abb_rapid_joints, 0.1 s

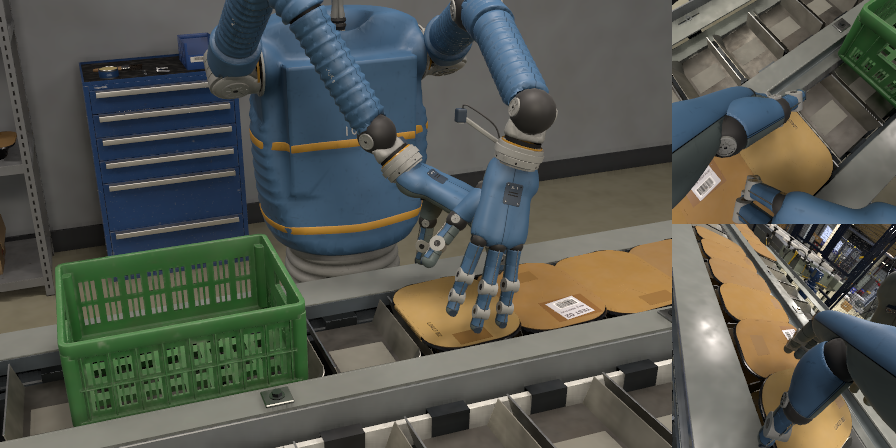R joints 134 -1 26 109 -18 13 -13, 657 53 123, 10 10 -99, 70 70 14, 150, tips 26 -13 198, 37 162 200, 7 163 200, -22 164 194. L joints 118 -13 2 50 23 -66 -5, 758 1 185, -61 -14 -78, -78 30 55, 61, tips 113 -139 138, 56 -214 170, 10 -239 170, -37 -225 162. Torso joints 338. Camera 2084 -663 876, -88 27 -39, 31 95 -3
T_ROB_R: MoveAbsJ [134.3,-1.0,26.1,109.2,-18.4,12.9,-12.7], vmax, fine, tool0;
T_ROB_R: g_MoveTo 149.7;
T_ROB_R: Set_thumb [26.3,-12.8,197.6];
T_ROB_R: Set_index [37.0,162.5,199.8];
T_ROB_R: Set_middle [7.0,163.2,199.5];
T_ROB_R: Set_ring [-22.0,163.6,193.7];
T_ROB_L: MoveAbsJ [118.4,-13.4,2.0,49.6,23.0,-66.3,-5.3], vmax, fine, tool0;
T_ROB_L: g_MoveTo 61.0;
T_ROB_L: Set_thumb [113.1,-139.4,137.9];
T_ROB_L: Set_index [56.3,-213.8,170.3];
T_ROB_L: Set_middle [9.8,-238.8,169.6];
T_ROB_L: Set_ring [-37.5,-224.7,162.0];
Set_torso [338.4];

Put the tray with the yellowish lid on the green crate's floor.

T_ROB_R: MoveAbsJ [132.6,-0.9,25.7,108.2,-18.9,13.4,-13.1], vmax, fine, tool0;
T_ROB_R: g_MoveTo 150.1;
T_ROB_R: Set_thumb [26.4,-13.1,197.5];
T_ROB_R: Set_index [37.1,162.7,199.7];
T_ROB_R: Set_middle [6.9,162.4,199.6];
T_ROB_R: Set_ring [-22.1,163.4,193.7];
T_ROB_L: MoveAbsJ [116.5,-13.4,1.9,48.1,22.8,-65.9,-5.3], vmax, fine, tool0;
T_ROB_L: g_MoveTo 61.5;
T_ROB_L: Set_thumb [112.8,-139.9,138.0];
T_ROB_L: Set_index [57.1,-218.5,164.7];
T_ROB_L: Set_ring [-37.4,-224.8,161.9];
